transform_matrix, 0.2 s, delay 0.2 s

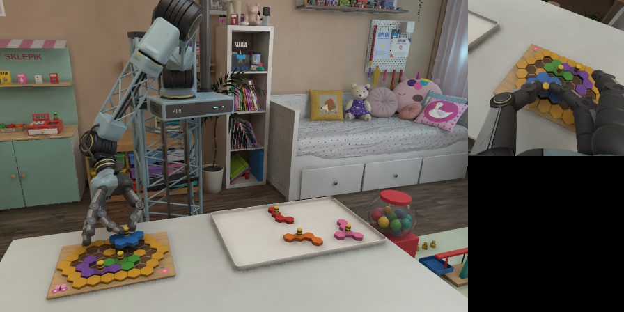R 645 -425 69, 79 1 -62, 9 -99 10, 9, tips 0 -18 175, 30 94 176, 0 14 178, -30 95 176. Camera 1459 -605 541, -79 52 -32, 54 84 2
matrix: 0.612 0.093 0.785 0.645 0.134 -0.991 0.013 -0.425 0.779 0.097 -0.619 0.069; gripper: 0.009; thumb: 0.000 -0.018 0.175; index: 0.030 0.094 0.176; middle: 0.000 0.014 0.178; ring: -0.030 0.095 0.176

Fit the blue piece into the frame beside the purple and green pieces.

matrix: 0.613 0.093 0.785 0.645 0.140 -0.990 0.007 -0.425 0.778 0.106 -0.620 0.065; gripper: 0.000; thumb: 0.000 -0.005 0.170; middle: 0.000 -0.007 0.169
